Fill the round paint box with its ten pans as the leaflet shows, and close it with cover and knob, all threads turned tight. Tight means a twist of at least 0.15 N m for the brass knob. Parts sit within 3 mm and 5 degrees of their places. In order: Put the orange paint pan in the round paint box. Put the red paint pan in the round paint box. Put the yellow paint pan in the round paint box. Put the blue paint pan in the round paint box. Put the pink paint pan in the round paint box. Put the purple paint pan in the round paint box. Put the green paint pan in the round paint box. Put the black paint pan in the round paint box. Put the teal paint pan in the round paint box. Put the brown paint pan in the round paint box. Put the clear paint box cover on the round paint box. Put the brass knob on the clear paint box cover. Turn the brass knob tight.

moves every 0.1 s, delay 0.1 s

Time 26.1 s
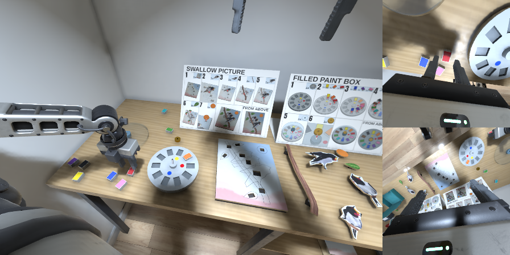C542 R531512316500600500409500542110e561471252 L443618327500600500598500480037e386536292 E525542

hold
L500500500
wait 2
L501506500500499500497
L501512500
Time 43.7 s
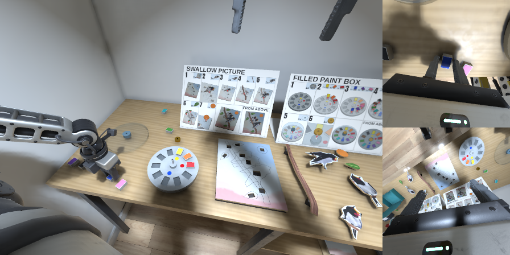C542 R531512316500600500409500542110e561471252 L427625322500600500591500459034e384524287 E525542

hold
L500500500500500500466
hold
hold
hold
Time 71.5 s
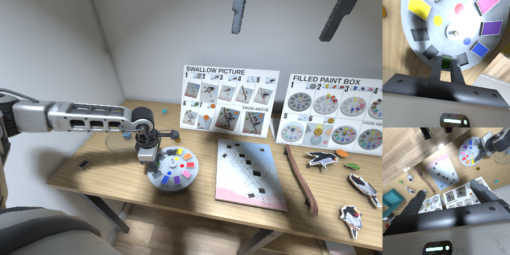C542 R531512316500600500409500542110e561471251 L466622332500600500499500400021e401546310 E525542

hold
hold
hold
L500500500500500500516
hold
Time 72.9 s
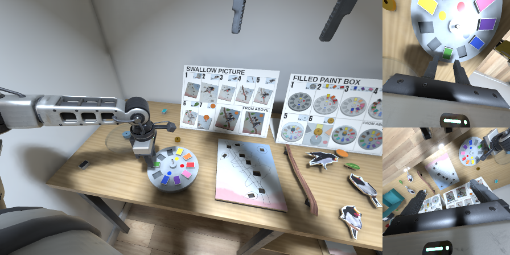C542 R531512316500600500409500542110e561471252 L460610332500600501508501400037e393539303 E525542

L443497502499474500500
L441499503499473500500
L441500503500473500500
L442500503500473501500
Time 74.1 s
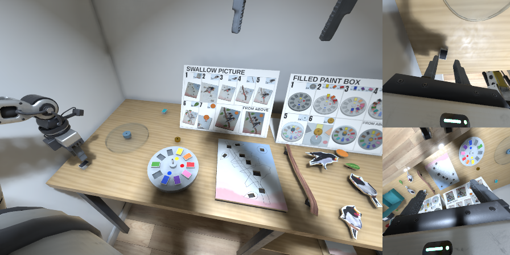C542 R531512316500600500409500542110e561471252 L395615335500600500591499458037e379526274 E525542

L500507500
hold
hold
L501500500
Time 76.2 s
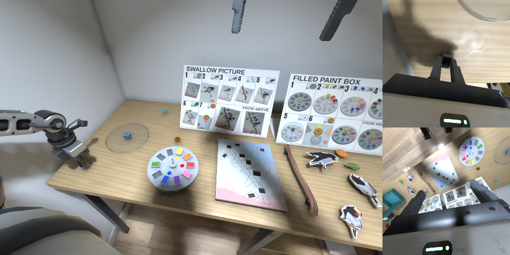C542 R531512316500600500409500542110e561471252 L394625335500600500591500459021e380528278 E525542

L501485500
L503471501500499500500e496497486
L509461502500498500500
L526464504501493500500
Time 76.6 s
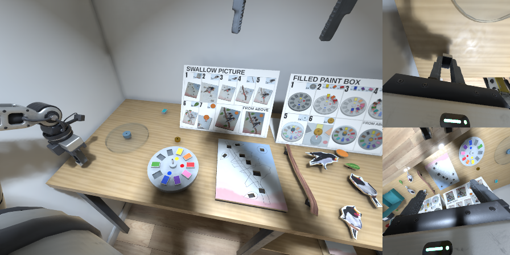C542 R531512316500600500409500542110e561471252 L396614335500600500592500460021e379526273 E525542

L545475506501489500500
L556488509501486501500
L559497510501485501500
L561501509501485501500
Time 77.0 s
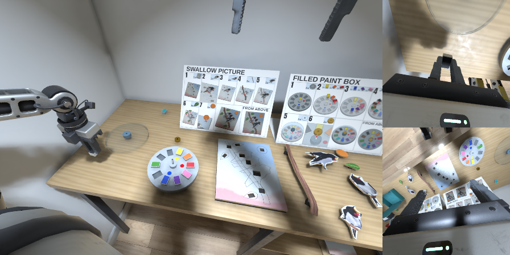C542 R531512316500600500409500542110e561471252 L418607338498600502597502478021e381529281 E525542

L561500509501485501500
L561500509501484501500
L560500510501484501500
L560500510501485501500
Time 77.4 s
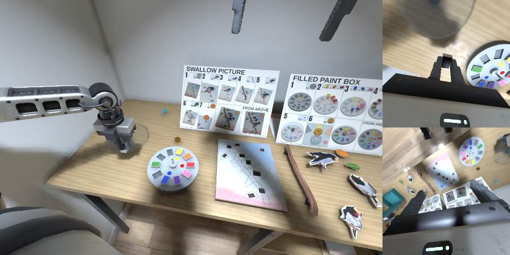C542 R531512316500600500409500542110e561471252 L444607343496600503600504500021e390537298 E525542

L560500509501485501500e538515542
L560501508501485502500
L558503509501485502500
L546513507501488501500
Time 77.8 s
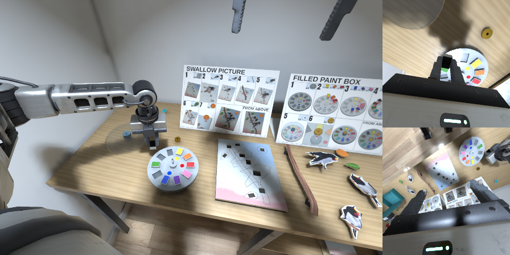C542 R531512316500600500409500542110e561471252 L469608347492600502597507522021e408543316 E525542

L532522505501492500500
L516521502501495500500
L504514500
L499507500
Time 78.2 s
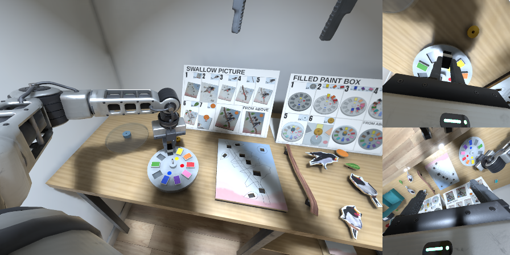C542 R531512316500600500409500542110e561471251 L478615348491600503595507530021e416548320 E525542

L499503500
hold
hold
hold
L499504501
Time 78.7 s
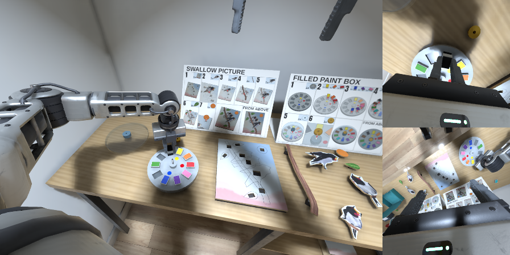C542 R531512316500600500409500542110e561471252 L478616348492600503595507530021e416548320 E525542

L498508501
L498509500
L500506500500501500500
L502503499
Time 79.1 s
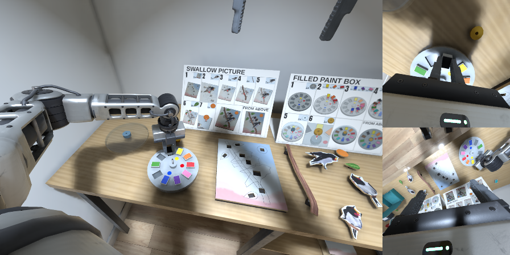C542 R531512316500600500409500542110e561471252 L477619348491600503595507530021e416549320 E525542

L504502498500500499500
L503503499499500497500
L501503500498500495500
L500504500498500494500
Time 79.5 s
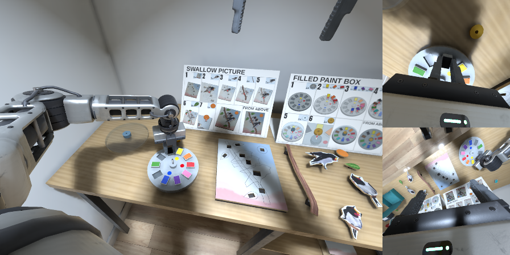C542 R531512316500600500409500542110e561471252 L478620348495600502595504530021e416550319 E525542

L499504500498500495500
L499502500499500497500
hold
hold
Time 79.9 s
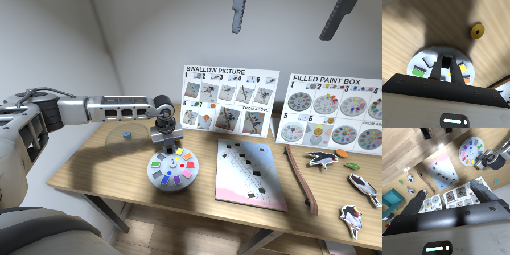C542 R531512316500600500409500542110e561471252 L477621348500600500596500530021e414550318 E525542

hold
hold
hold
L499501500
hold
hold
L500501500500500500510
L500501500500500500507
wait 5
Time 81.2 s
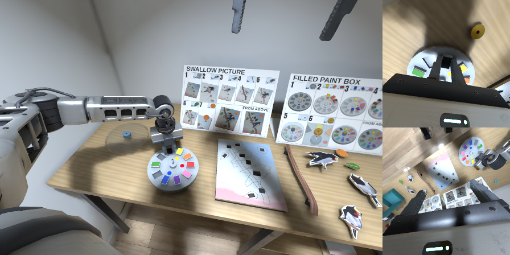C542 R531512316500600500409500542110e561471252 L477621348500600500595500530028e414550318 E525542

L500500500
L500496500
L500490500
L499480504499506500500
L498470511496517499500
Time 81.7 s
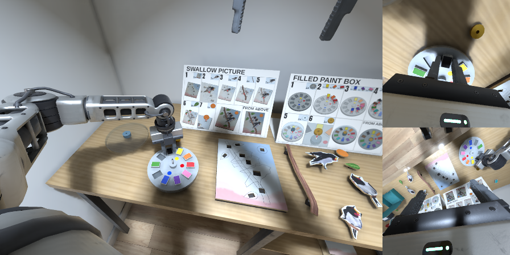C542 R531512316500600500409500542110e561471252 L477619348500600500596500529028e413549318 E525542

L496471519494528499500
L494482525492536500500
L493492528492540501500
L492497529492542502500
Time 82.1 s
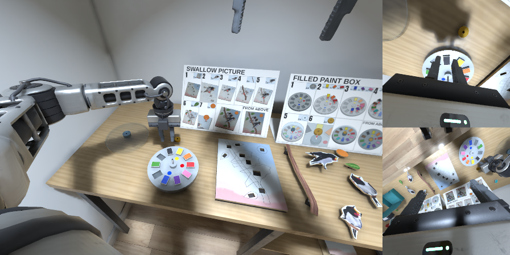C542 R531512316500600500409500542110e561471252 L475609356498600490599500486028e418546321 E525542

L490499528492542504500
L490500529493542505500
L490500530494543506500
L490500531495543507500
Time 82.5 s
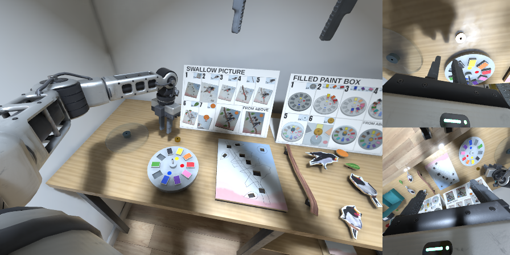C542 R531512316500600500409500542110e561471252 L471608369485598484573500431028e431545327 E525542

L490500532496543508500
L490499533497542508500
L490499534499542509500
L490499535500543509500
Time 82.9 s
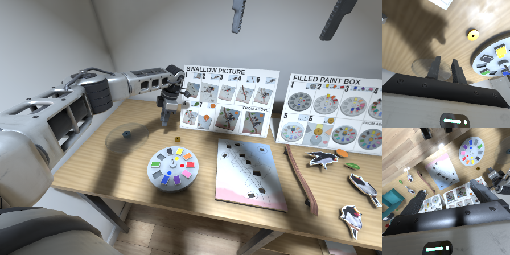C542 R531512316500600500409500542110e561471252 L466608382467594493520499402028e444543329 E525542

L491500535501543509500
L492499536503543509500
L494499537505543508500
L494499536505542508500
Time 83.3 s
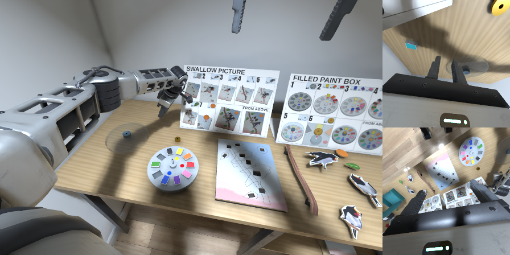C542 R531512316500600500409500542110e561471252 L463608397458589519458500409028e444542329 E525542

L495500536506542507500
L496499536507542505500
L497500535508542504500
L499502534508543503500
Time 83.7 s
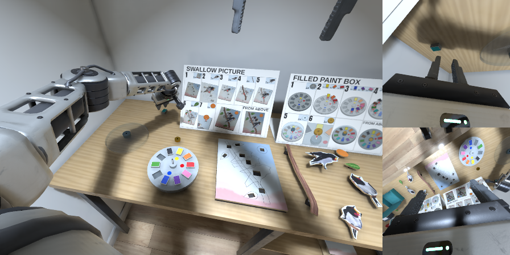C542 R531512316500600500409500542110e561471252 L461607413471582550413500450028e436542328 E525542

L500510530508539502500
L500519525507532501500
L500521516505522500500
L500516507503510499500
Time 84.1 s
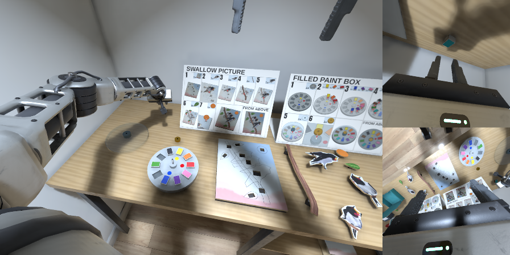C542 R531512316500600500409500542110e561471252 L460613424499575566400499500028e433547327 E525542

L500510502
hold
L500502500
hold
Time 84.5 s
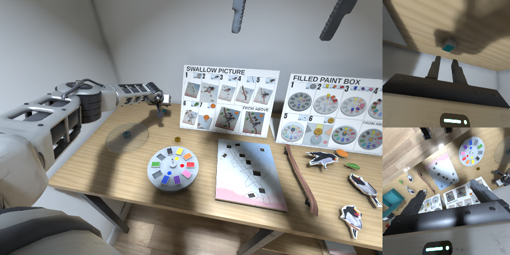C542 R531512316500600500409500542110e561471252 L460616426503574567400500505028e433549326 E525542

hold
hold
L500500500500500500512
hold
hold
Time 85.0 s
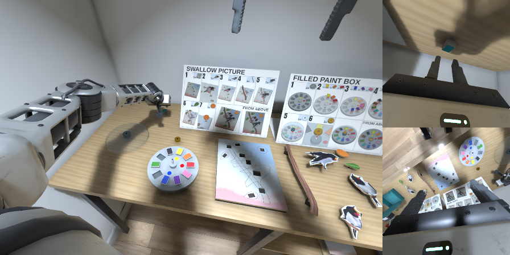C542 R531512316500600500409500542110e561471252 L460616425503574567400500505040e433549326 E525542

hold
L501504499500503500500
L502509498500509500500
L501513498500510500500
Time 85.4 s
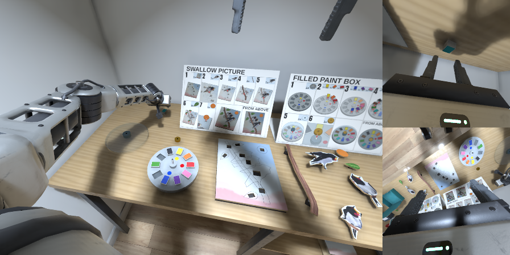C542 R531512316500600500409500542110e561471252 L461618425507574566401500511040e433550326 E525542

L500513500500506500500
L501512500
L500509500
L500506500
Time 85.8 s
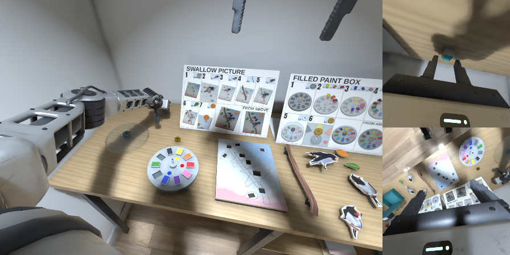C542 R531512316500600500409500542110e561471252 L461623425511574566401500516040e435553325 E525542

L500503500
hold
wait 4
L501499500
hold
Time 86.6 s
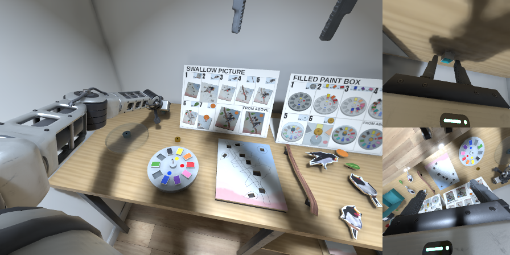C542 R531512316500600500409500542110e561471252 L461624425511574566401500516040e435554325 E525542

hold
hold
L500500501500500500460
hold
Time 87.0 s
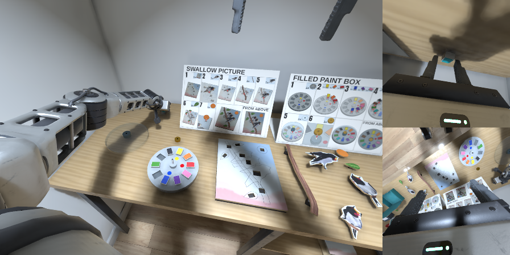C542 R531512316500600500409500542110e561471252 L461623425510574566401500516023e435554326 E525542

L500500500
hold
L500496500
L500490500
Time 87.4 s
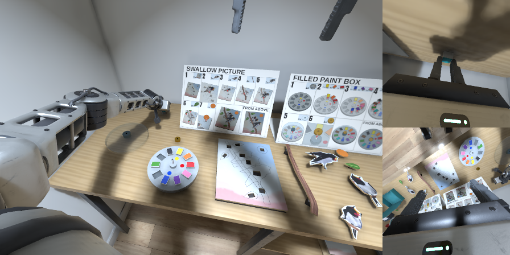C542 R531512316500600500409500542110e561471252 L461623425511574566401500516021e435553326 E525542

L500477498500499500500
L500462493500496500500
L500461484499489500500
L500475472499481499500
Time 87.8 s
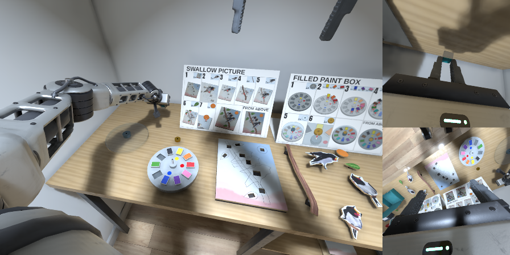C542 R531512316500600500409500542110e561471252 L461610422506575566400500508021e426544325 E525542

L500486465499475499500
L499492457499470499500
L500496448499464499500
L500499441500459499500
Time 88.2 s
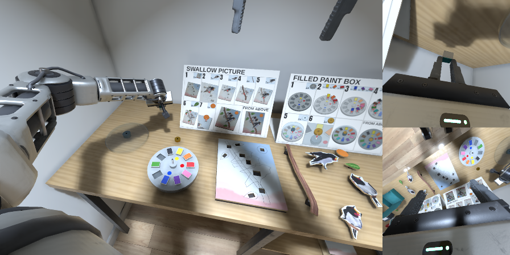C542 R531512316500600500409500542110e561471252 L461605404479575562406502466021e421541324 E525542

L501501437500458499500
L501502436499458499500
L502502435499457499500
L503502434499457499500
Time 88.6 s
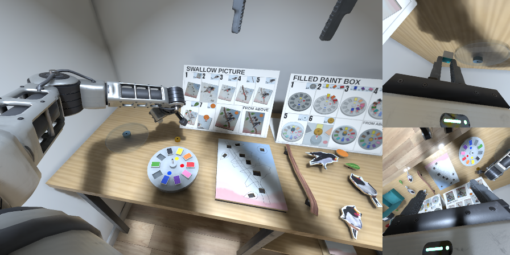C542 R531512316500600500409500542110e561471252 L461605377449576540443504418021e427543326 E525542

L504501433500458499500e516505504
L505501433500458499500e515495505
L506501433500457499500e512488505
L507501433499457500500e508485504
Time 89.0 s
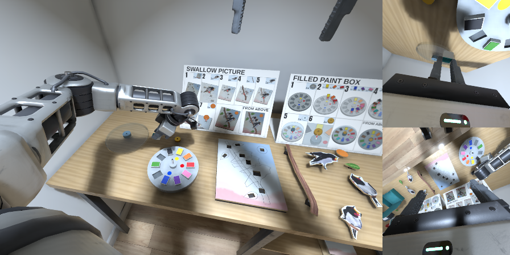C542 R531512316500600500409500542110e561471252 L464606350436577505500507400021e432543327 E525542

L508501433500457500500e504483503
L508507439500462500500e502485502
L507518451500469500500e502494501
L505522468499479500500e501503500
